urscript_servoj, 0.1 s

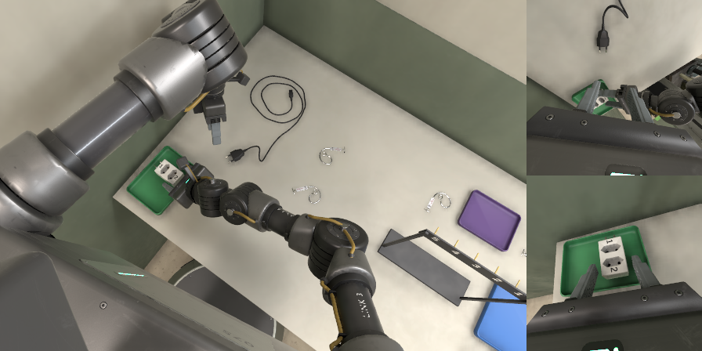R joints 42 -9 -103 69 -12 -23 -127, 354 263 841, 15 74 -66, 98 -19 0, 62. L joints 92 -21 136 80 68 23 166, 478 196 959, -38 -19 -90, -66 -63 41, 49. Torso joints 895. Base. Camera 183 -50 1770, 29 10 -95, 43 -90 4
servoj([0.7388, -0.1490, -1.7901, 1.2069, -0.2089, -0.4078, -2.2088]) # right
rq_move(112) # right
servoj([1.6116, -0.3620, 2.3705, 1.3900, 1.1840, 0.4054, 2.9009]) # left
rq_move(141) # left
set_torso([0.895])
set_base([0.000, 0.000, 0.0000])

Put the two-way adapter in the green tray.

servoj([0.7957, -0.0897, -1.7460, 1.4100, -0.2888, -0.5317, -2.1340]) # right
servoj([1.6119, -0.3626, 2.3703, 1.3910, 1.1839, 0.4049, 2.9004]) # left
set_base([0.000, 0.000, 0.0004])
